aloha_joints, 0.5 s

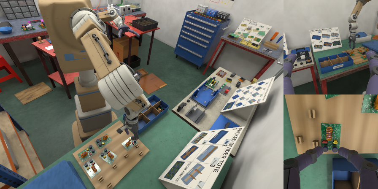R joints 40 90 -99 117 -35 -24 -1, 126 -491 101, -1 -3 -100, -27 96 -3, 26, tips 0 -22 146, 0 21 146. L joints 24 39 -19 102 -66 31 125, 347 105 386, 0 -100 -7, -100 0 -1, 126, tips 0 75 146, 0 -74 147. Torso joints 675. Base. Camera -58 -823 812, 38 59 -71, 89 -43 12
[0.424, 0.682, -0.326, 1.775, -1.155, 0.548, 2.190, 1.00, 0.000, 0.075, 0.146, 0.000, -0.074, 0.147, 0.698, 1.574, -1.721, 2.034, -0.610, -0.417, -0.018, 0.21, 0.000, -0.022, 0.146, 0.000, 0.021, 0.146, 0.675, 0.000, 0.000, 0.000]

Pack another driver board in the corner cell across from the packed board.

[0.423, 0.682, -0.326, 1.776, -1.155, 0.547, 2.191, 1.00, 0.000, 0.075, 0.146, 0.000, -0.074, 0.147, 0.636, 1.586, -1.777, 1.997, -0.456, -0.396, -0.101, 0.21, 0.000, -0.022, 0.146, 0.000, 0.021, 0.146, 0.675, 0.000, 0.000, 0.000]
